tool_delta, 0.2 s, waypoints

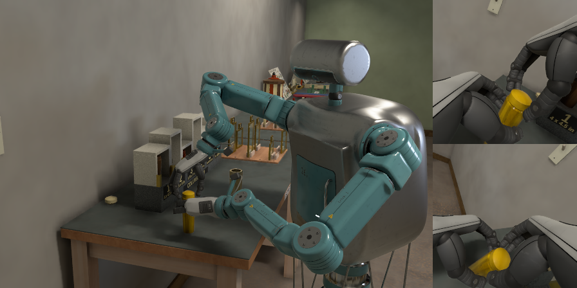R -81 493 1321, 0 100 0, -95 0 -30, 46, tips 15 16 124, 21 77 126, 4 77 125. L -78 532 1316, -34 38 86, 93 2 36, 46, tips 15 -16 124, 21 -77 125, 4 -77 125. Base. Camera 612, 0 25 97, 100 -1 0

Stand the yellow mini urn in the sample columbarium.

R499500500500500453501t500499500i501501500m500500500 L500500500500500500501t500500500i500499499m500499500 B500500500
